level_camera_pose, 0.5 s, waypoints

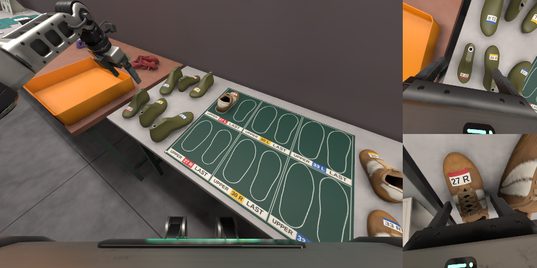R 791 420 63, 15 96 25, -85 0 52, 88. L -306 294 520, 13 96 26, 90 0 -44, 110. Base. Head 0 53. Camera 447, 0 80 61, 100 0 0
R698605266515596525415500552088 L423573380513596526590500456110 B500500500 E500500

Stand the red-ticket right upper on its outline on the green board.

R698604266515596525415500552063
